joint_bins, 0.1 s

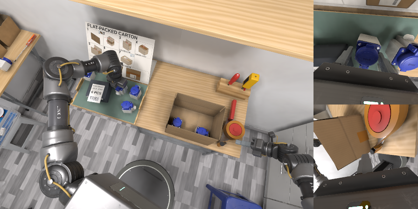R joints 96 46 -127 75 -26 55 -46, 575 -294 128, -9 76 -64, 7 -64 -77, 0. L joints 98 46 -126 82 -64 12 -50, 533 443 60, -8 0 -100, 6 -100 0, 73. Torso joints 761. Base. Camera 256 17 1046, 29 17 -94, 51 -86 1

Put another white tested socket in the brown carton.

128 128 128 128 128 128 128 1 128 128 128 128 128 128 128 77 128 128 128 128
